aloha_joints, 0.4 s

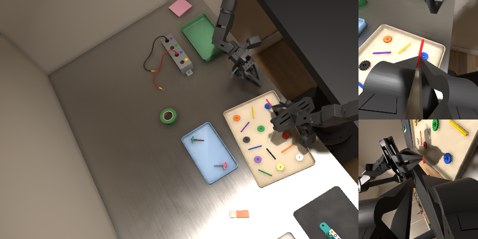R joints 39 43 83 -93 -62 -35, 382 26 102, -28 91 -31, 15 -28 -95, 18. L joints 39 17 124 105 22 40, 376 118 64, 28 -70 -66, -96 -21 -19, 3. Camera 638 571 1188, 3 -45 -89, -90 38 -23
[0.679, 0.292, 2.166, 1.825, 0.390, 0.694, 0.05, 0.687, 0.747, 1.449, -1.618, -1.083, -0.612, 0.27]

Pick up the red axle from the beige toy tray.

[0.571, 0.396, 2.003, 1.475, 0.721, 0.665, 0.00, 0.703, 0.774, 1.335, -1.779, -1.104, -0.376, 0.27]
